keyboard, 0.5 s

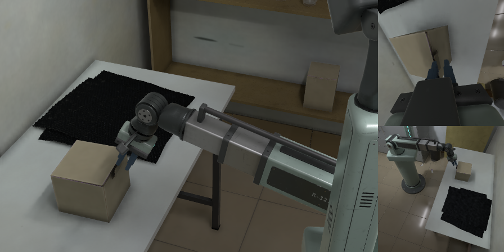R -195 1003 1144, -40 91 13, 87 42 -27, 17. Camera 1922, -1 61 79, 100 2 0

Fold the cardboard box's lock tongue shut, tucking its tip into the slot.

> d1 f2 j1
